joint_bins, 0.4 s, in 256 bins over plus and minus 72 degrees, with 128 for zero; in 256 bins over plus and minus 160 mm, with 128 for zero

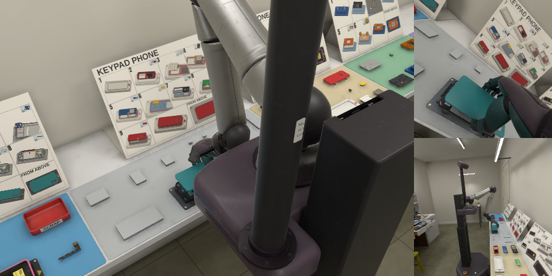R joints 6 69 -1 129 -7 -56 -2, 388 -9 55, 0 0 -100, 100 4 0, 72, tips 16 5 124, 21 91 126, 4 91 125, -13 91 122, -28 88 109. Torso joints 877. Base. Camera -321 424 904, 64 -40 -66, -55 -84 -2

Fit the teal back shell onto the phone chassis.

128 130 128 127 128 127 128 151 128 128 128 128 128 128 128 128 128 128 128 128 128 128 128 128 128 128 128
